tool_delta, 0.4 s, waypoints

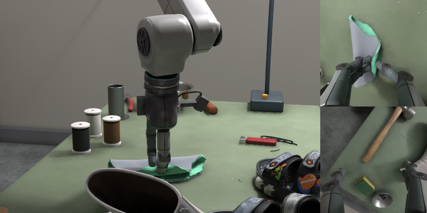R -256 223 279, 0 100 0, 83 0 56, 126, tips 0 -75 146, 12 74 147, -12 74 147. L -1 333 847, -2 98 17, 14 17 -98, 8, tips 0 13 144, 12 -12 146, -12 -12 145. Camera 367, 0 26 97, 100 0 0

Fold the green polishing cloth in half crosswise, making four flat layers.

R500500500 L501506496499500500524t500514501i500488501m500487501
